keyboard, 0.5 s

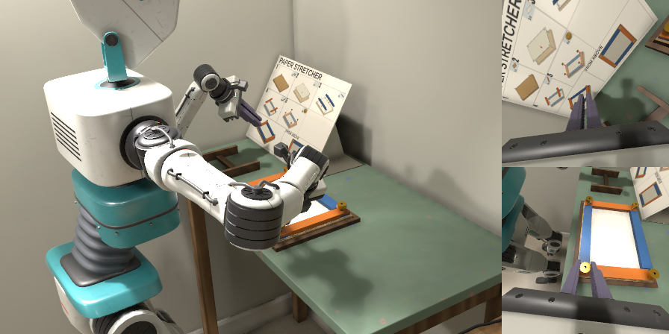R 21 710 1188, -25 81 53, 91 0 42, 23. L -26 650 1703, 51 72 47, -13 61 -78, 6. Base. Camera 771, -3 43 90, 100 7 0

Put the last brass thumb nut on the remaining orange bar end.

R> f5 z15 L> z2
